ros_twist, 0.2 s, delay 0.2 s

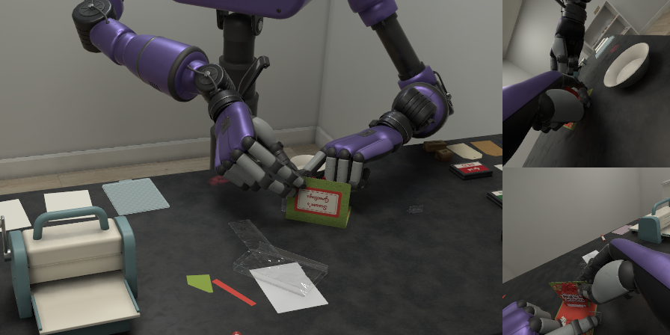R 795 485 92, -1 82 -57, 99 7 8, 0, tips 27 70 217, 41 91 219, 11 92 219, -17 75 97, -39 73 88. L 676 548 -22, 46 -4 -89, -70 60 -39, 0, tips 57 -137 165, 51 -194 212, 10 -71 112, -17 -66 102, -38 -65 95. Camera 2283 968 875, -84 -33 -43, -39 92 6

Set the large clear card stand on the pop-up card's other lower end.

right_twist: {linear: {x: 0.000, y: 0.000, z: 0.000}, angular: {x: 0.00, y: 0.00, z: 0.00}}
right_gripper: {position: 0.000}
right_thumb: {thumb_x: 0.000, thumb_y: 0.000, thumb_z: 0.000}
right_index: {index_x: 0.000, index_y: 0.000, index_z: 0.000}
right_middle: {middle_x: 0.000, middle_y: 0.000, middle_z: 0.000}
right_ring: {ring_x: 0.000, ring_y: 0.000, ring_z: 0.000}
right_little: {little_x: 0.000, little_y: 0.000, little_z: 0.000}
left_twist: {linear: {x: 0.029, y: 0.007, z: -0.001}, angular: {x: 0.02, y: -0.01, z: 0.06}}
left_gripper: {position: 0.000}
left_thumb: {thumb_x: 0.000, thumb_y: 0.000, thumb_z: 0.000}
left_index: {index_x: -0.003, index_y: 0.008, index_z: -0.002}
left_middle: {middle_x: 0.000, middle_y: 0.000, middle_z: 0.000}
left_ring: {ring_x: 0.000, ring_y: 0.000, ring_z: 0.000}
left_little: {little_x: 0.000, little_y: 0.000, little_z: 0.000}
